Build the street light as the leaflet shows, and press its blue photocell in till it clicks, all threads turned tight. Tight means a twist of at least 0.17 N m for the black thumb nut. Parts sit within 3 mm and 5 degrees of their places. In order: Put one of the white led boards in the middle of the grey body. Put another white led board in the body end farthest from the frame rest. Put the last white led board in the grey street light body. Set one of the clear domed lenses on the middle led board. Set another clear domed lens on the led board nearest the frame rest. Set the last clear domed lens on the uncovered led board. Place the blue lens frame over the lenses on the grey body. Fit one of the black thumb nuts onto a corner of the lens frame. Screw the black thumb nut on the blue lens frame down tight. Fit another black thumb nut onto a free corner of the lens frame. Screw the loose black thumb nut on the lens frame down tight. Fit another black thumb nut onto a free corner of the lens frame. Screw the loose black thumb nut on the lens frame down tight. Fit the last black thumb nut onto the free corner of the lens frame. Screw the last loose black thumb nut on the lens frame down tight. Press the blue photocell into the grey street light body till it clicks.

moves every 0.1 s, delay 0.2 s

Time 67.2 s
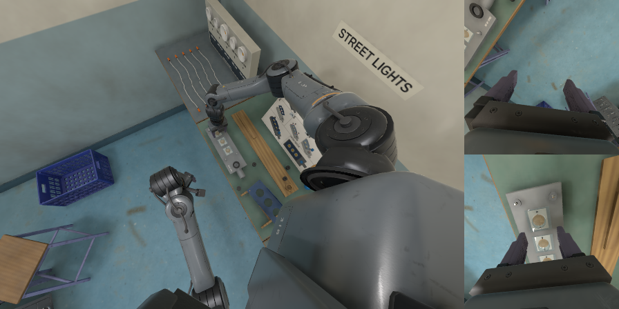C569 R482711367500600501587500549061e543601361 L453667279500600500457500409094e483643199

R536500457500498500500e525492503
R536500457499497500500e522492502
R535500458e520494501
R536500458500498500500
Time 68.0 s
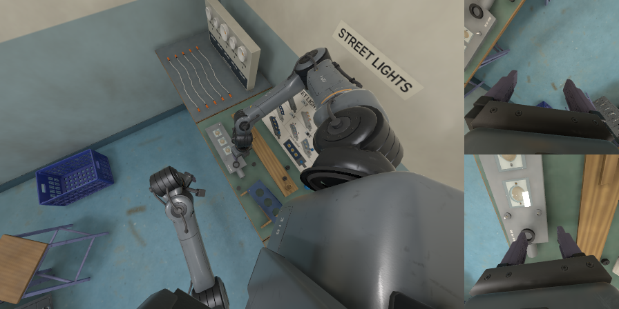C569 R513709330500600501583500555061e565595363 L453667278500600500457500409094e483643199

R535500458500498500500
R536500458500497500500
R536500458500497500500
R535500458500498500500
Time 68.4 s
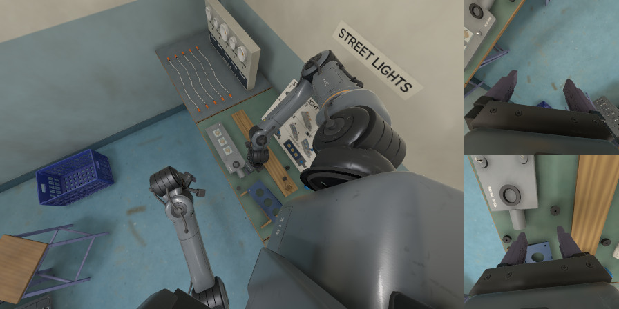C569 R528709312500600500581500558061e570597361 L453667278500600500457500409094e483643199

R535500458499498500500
R534502458499498500500
R533504459500498501500e505518488
R527509469
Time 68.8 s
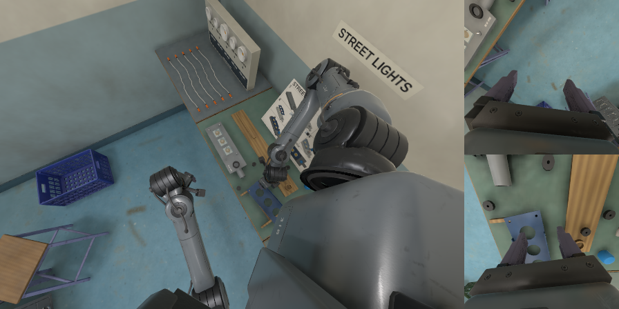C569 R544709293500600500579500561061e576601358 L453667278500600500458500409094e483643199

R514518485
R503518495500500500500
hold
R500501500
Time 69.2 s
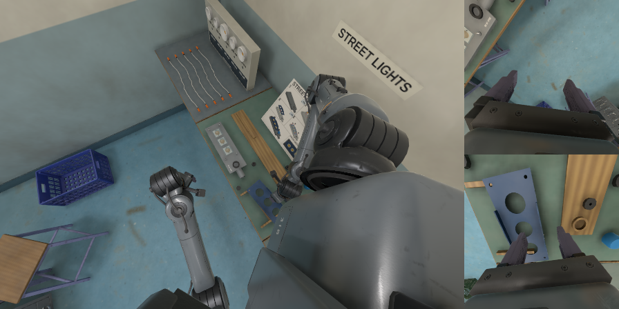C570 R556718274500600500578500563061e577614347 L453672272500600500458500409094e484647193

hold
hold
R499500500
hold
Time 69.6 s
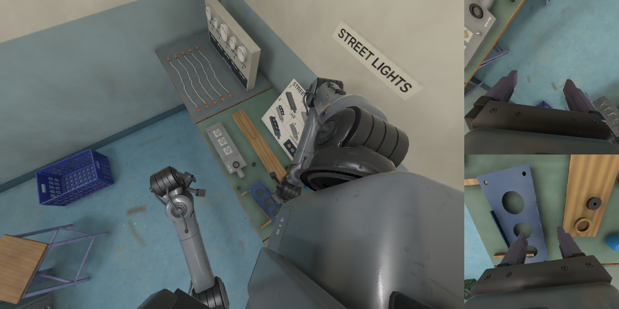C570 R556721274500600500578500563061e577615346 L453672272500600500458500409094e484647193

hold
R500500500500500500460
R500500500500500500460
R500500500500500500460
R500500500500500500465
hold
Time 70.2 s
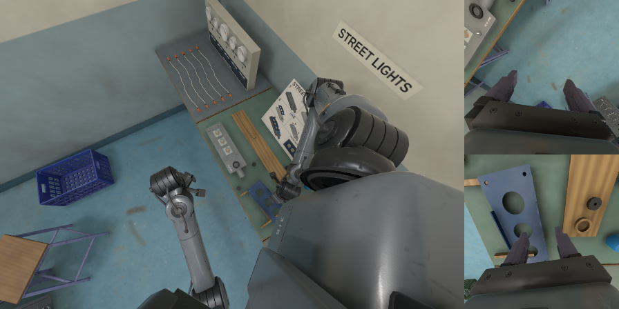C570 R556721274500600500578500563046e577615346 L453672272500600500458500409094e484647193

hold
R500502500
R500510501
R500518501
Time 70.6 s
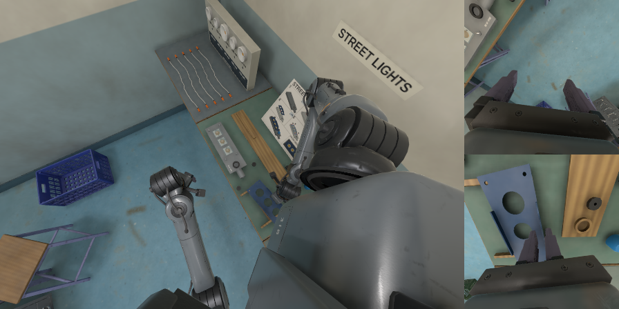C570 R556721274500600500578500563018e577615346 L453672272500600500458500409094e484647193

R500518500500499500500
R500514500
R500508501
hold
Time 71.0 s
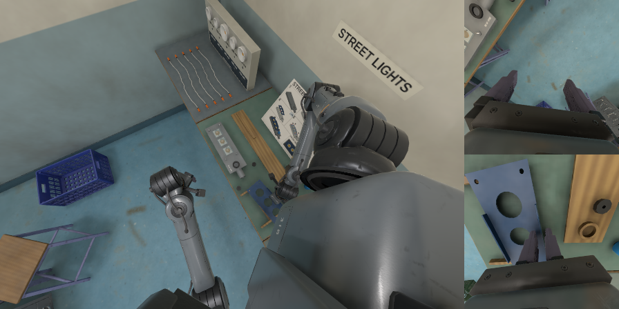C570 R556727274500600500577500563018e576618344 L453672272500600500458500409094e484647193

R500500500
hold
R500500500500500500482
hold
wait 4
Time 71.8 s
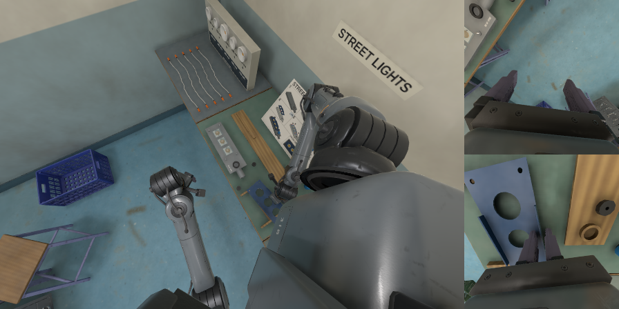C570 R556729274500600500577500563018e575619343 L453672272500600500458500409094e484647193

hold
hold
R499487500
R497474503500501500500
R490468514
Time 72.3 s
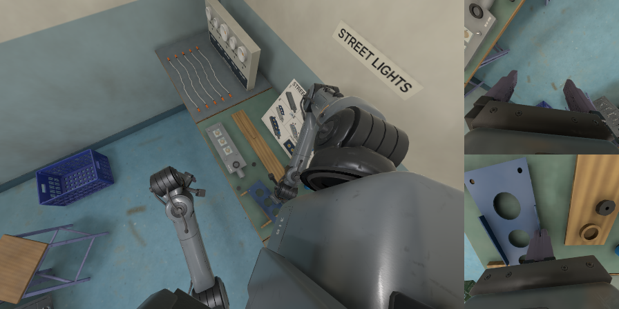C570 R556729274500600500577500563002e575619343 L453672272500600500458500409094e484647193

R482468526500502501500
R474479536
R470492542500502500500
R468498545500503499500
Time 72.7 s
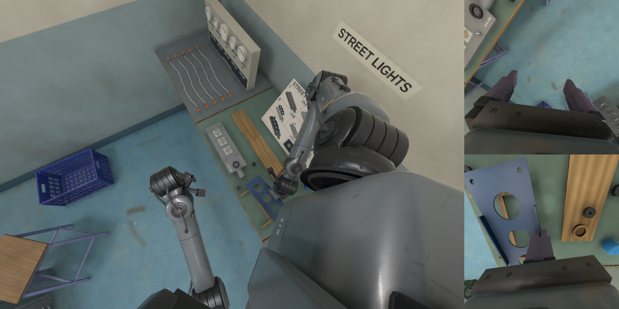C570 R552716280500600500579500562002e578609349 L453672272500600500458500409094e484647193

R468498545500503499500
R469498545500503500500
R469498545
R469498544500502500500
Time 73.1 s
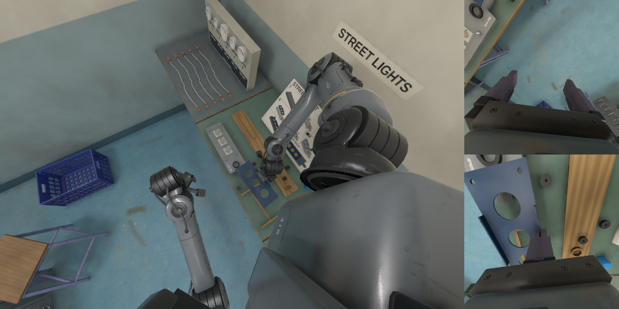C570 R538714299500600500581500559002e575601354 L453672272500600500458500409094e484647193

R468498544500503500500
R468498544500503500500
R468498545500503500500e487497504
R468498544500503501500e485497504
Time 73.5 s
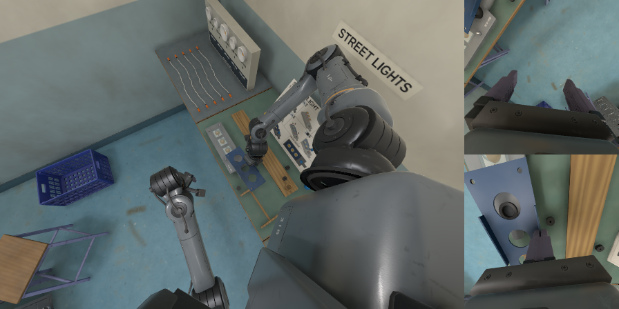C570 R526713316500600500583500556002e572597357 L453672272500600500458500409094e484647193

R468498544501502501500
R469498545501502500500
R469499544500502500500
R470502543500502500500
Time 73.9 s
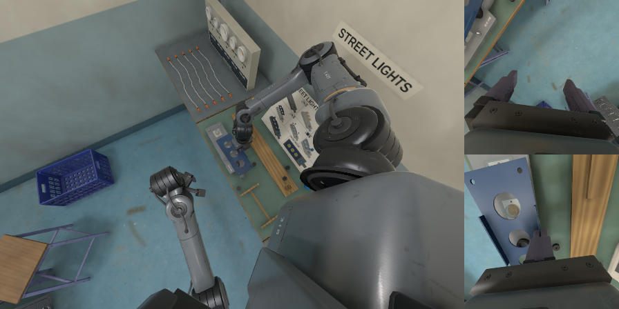C569 R510708344500600500585500552002e565592364 L453667278500600500458500409094e483643199

R473507538500502501500
R483515523
R493520509501501500500
R499515501
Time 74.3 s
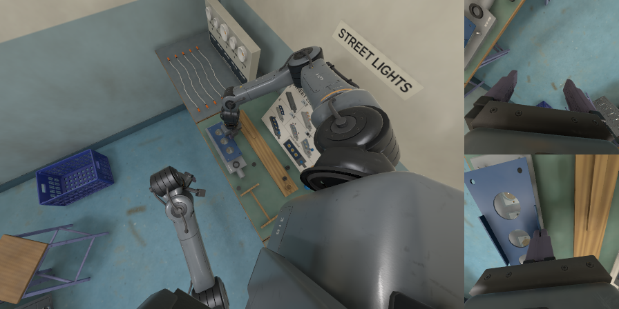C569 R497709363500600500587500549002e556595364 L453667278500600500457500409094e483643199

hold
hold
hold
hold
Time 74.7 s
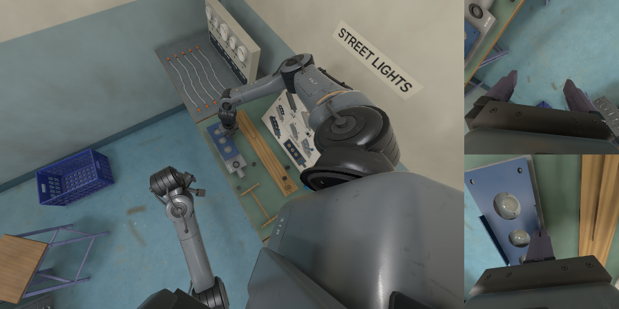C569 R495715365501600500587499549002e553599362 L453667278500600500457500409094e483643199

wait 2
R500501500499500501500
R499504500498500502500
R499505500
R500506500
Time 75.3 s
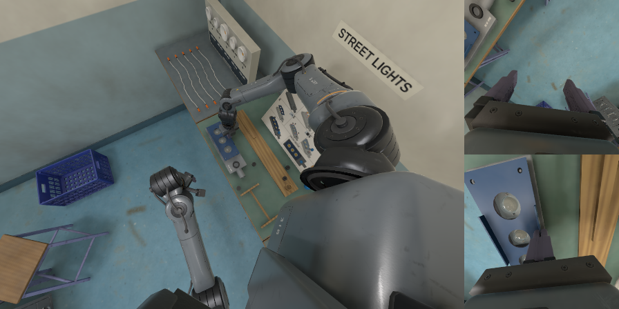C569 R495715365500600500587500549002e553599362 L453667278500600500457500409094e483643199

R500507500
R500507500
R500504500
hold
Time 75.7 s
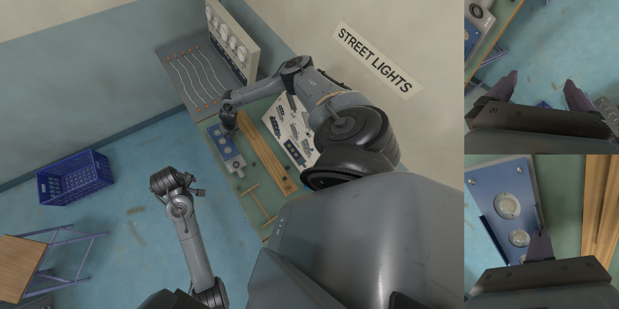C569 R495718365499600499587501549002e552600362 L453667278500600500457500409094e483643199

hold
hold
hold
R500501500500500500514
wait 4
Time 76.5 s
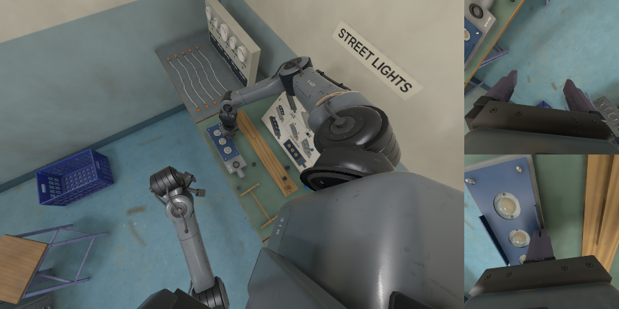C570 R495723359499600499587502549002e552605355 L453672272500600500458500409094e484647193

hold
R500494500500501500500
R501482499500504500500
R509474496500511500500
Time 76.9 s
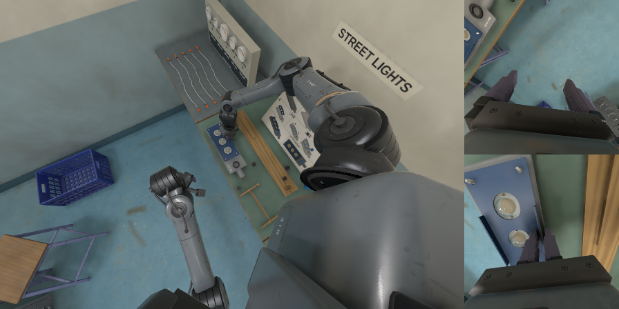C569 R495719365499600499587502548016e552601361 L453667278500600500458500409094e483643199

R524475488500521500500
R538484480500529500500
R546495476500533499500
R549501474500536499500
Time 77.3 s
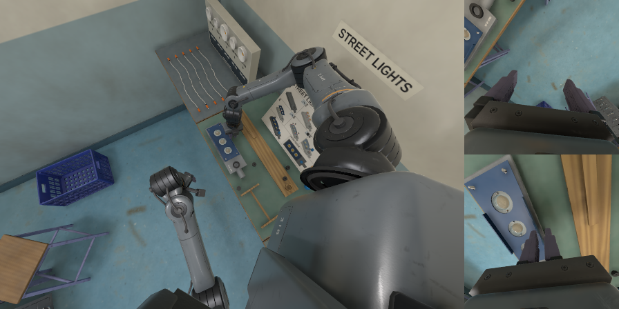C570 R502713355498600500596502527016e560600358 L453672272500600500458500409094e484647193

R549503474500539500500
R550503474500541500500
R550502474499541500500
R549502474499542500500
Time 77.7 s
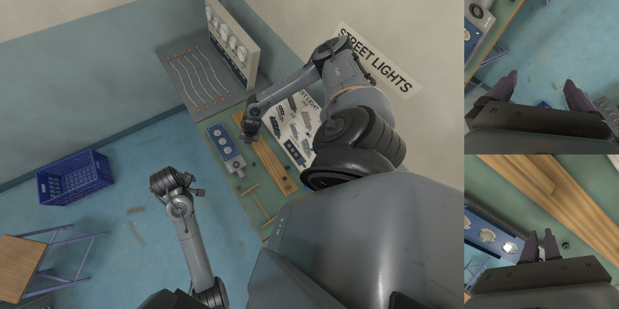C569 R523709350499600501596501471016e574587364 L453667278500600500457500409094e483643199

R549502474500542500500
R549503474500542500500
R549503474499541500500
R549502474499540500500
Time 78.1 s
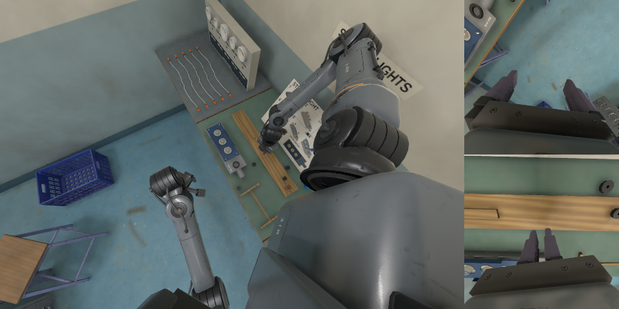C569 R545710338499600501560501420016e583579363 L453667278500600500457500409094e483643199

R549502474500538500500
R548505474500536500500
R546509476500533500500
R534514482500526500500
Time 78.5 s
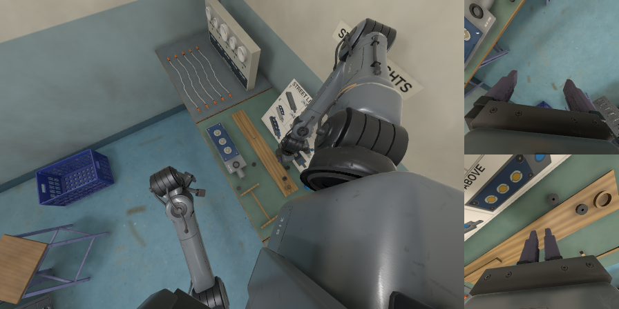C569 R567711327500600500504500400016e587575362 L453667278500600500457500409094e483643199

R517521490500517500500
R505519497500509500500
R501509499
hold
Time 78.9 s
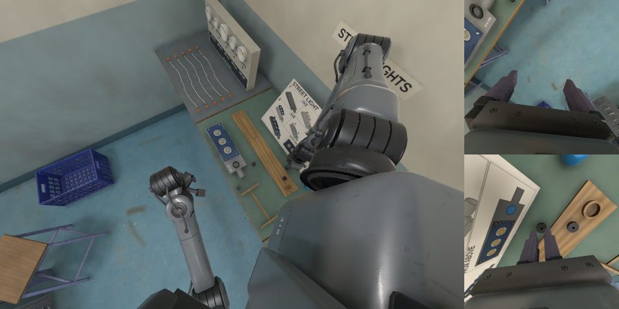C569 R579718320500600501469501405016e589581359 L453667278500600500458500409094e483643199

hold
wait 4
R500500500500500500518
hold
hold
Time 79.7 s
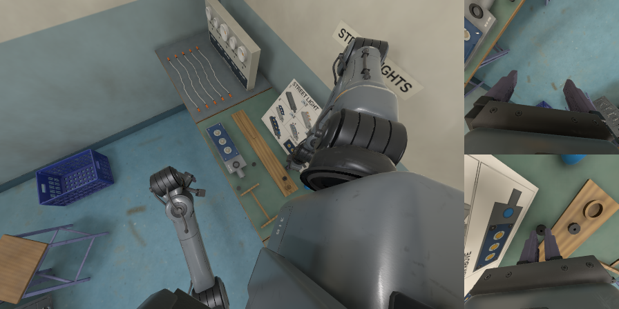C569 R579719320500600500469500405016e590583359 L453667278500600500458500409094e483643199

hold
hold
hold
R499505500
R499513501499501500500e496511499
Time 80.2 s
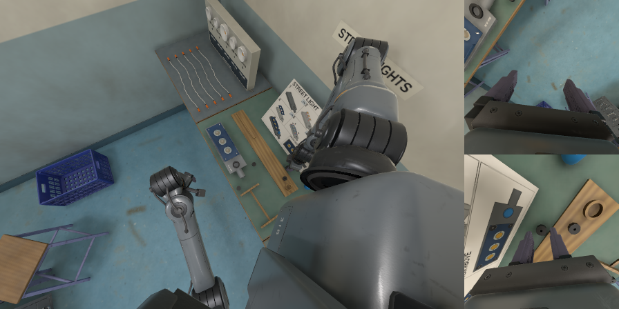C569 R579719320500600500469500405034e590583359 L453667278500600500457500409094e483643199

R499516501
R499514501
R500510500
hold
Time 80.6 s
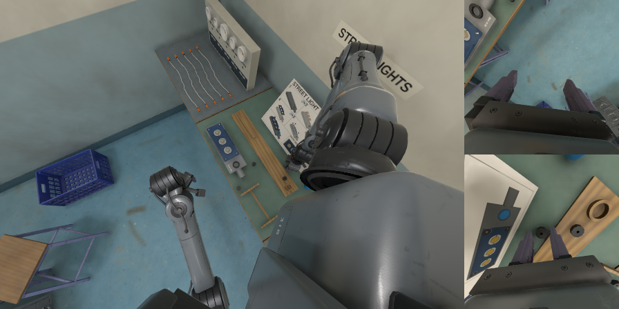C569 R579723321500600500468500405034e588587358 L453667278500600500458500409094e483643199

hold
hold
R500500500500500500486
hold
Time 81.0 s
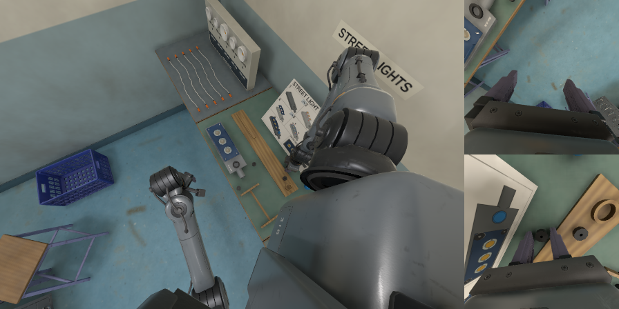C569 R579726321500600500468500405034e588589358 L453667279500600500457500409094e483643199

hold
hold
hold
R500500500500500500493
hold
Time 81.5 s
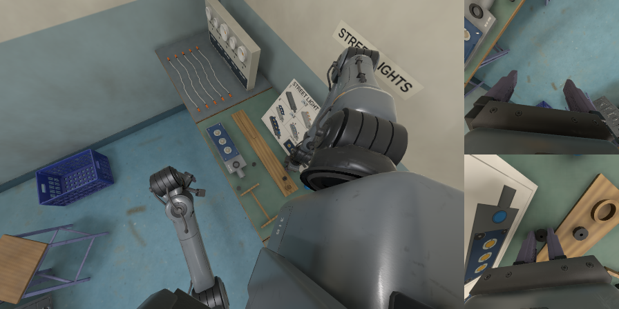C569 R579726321500600500468500405024e588589358 L453667278500600500457500409094e483643199

hold
R500487500500495500500
R498473501500488500500
R490464509500475500500
R479462516500463500500
R468473522500458500500
